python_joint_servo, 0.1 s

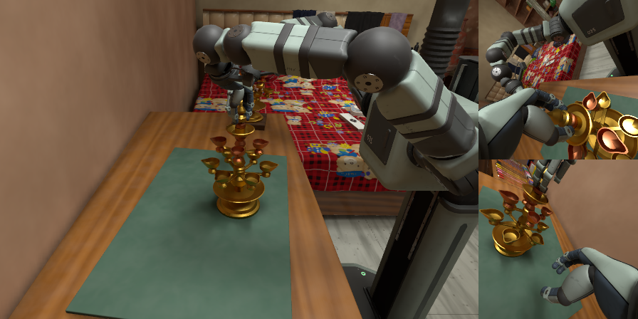R joints 149 49 45 112 40 -23 -49, 482 -178 208, -9 12 -99, 84 55 -1, 35, tips 13 16 104, 20 63 105, 5 63 105, -8 34 55. L joints 134 11 45 66 -1 -84 -91, 490 16 277, 0 0 -100, 54 84 0, 24, tips 12 -18 104, 22 -54 106, 5 -55 106, -8 -35 48. Torso joints 619. Base. Camera 508 693 547, -2 -87 -50, -100 1 2
right.servo_j([2.604, 0.851, 0.782, 1.957, 0.705, -0.399, -0.861])
right.gripper.move(0.035)
right.move_thumb(0.013, 0.016, 0.104)
right.move_index(0.020, 0.063, 0.105)
right.move_middle(0.005, 0.063, 0.105)
right.move_ring(-0.008, 0.034, 0.055)
left.servo_j([2.340, 0.184, 0.789, 1.152, -0.020, -1.461, -1.588])
left.gripper.move(0.024)
left.move_thumb(0.012, -0.018, 0.104)
left.move_index(0.022, -0.054, 0.106)
left.move_middle(0.005, -0.055, 0.106)
left.move_ring(-0.008, -0.035, 0.048)
torso.move(0.619)
base.move(0.000, 0.000, 0.000)

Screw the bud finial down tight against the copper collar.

right.servo_j([2.605, 0.852, 0.781, 1.955, 0.705, -0.401, -0.862])
right.move_thumb(0.013, 0.015, 0.104)
right.move_index(0.020, 0.062, 0.105)
right.move_middle(0.005, 0.063, 0.106)
left.servo_j([2.448, 0.296, 0.815, 1.389, 0.160, -1.118, -1.354])
left.gripper.move(0.031)
left.move_thumb(0.012, -0.012, 0.104)
left.move_index(0.022, -0.061, 0.105)
left.move_middle(0.005, -0.060, 0.105)
left.move_ring(-0.008, -0.034, 0.049)
